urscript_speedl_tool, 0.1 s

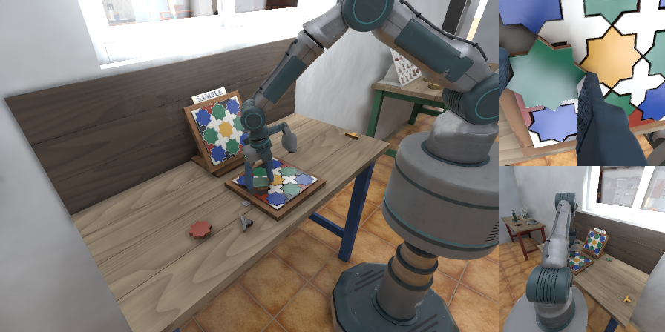R 45 548 751, 19 98 7, 91 -20 35, 64. Base. Camera 611, -2 55 83, 100 4 0

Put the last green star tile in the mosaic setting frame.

speedl(in_tool([-0.005, -0.006, 0.007, 0.00, 0.00, 0.00]), a=5)
rq_move(99)
set_base([0.000, 0.000, 0.00])
